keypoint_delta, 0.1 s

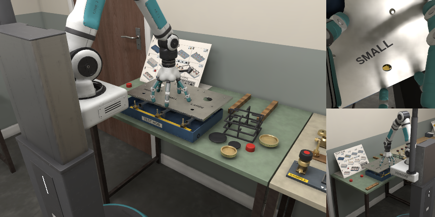R 14 520 1091, -1 100 -1, -64 -1 -77, 134, tips 0 -78 147, 89 -29 145, 37 63 148, -37 63 148, -90 -30 145. Base. Camera 632, -1 47 88, 100 3 0

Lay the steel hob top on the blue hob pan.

R478503482492497491511501514t500552493i500500500m479460495r521459495l500500500 B500500500
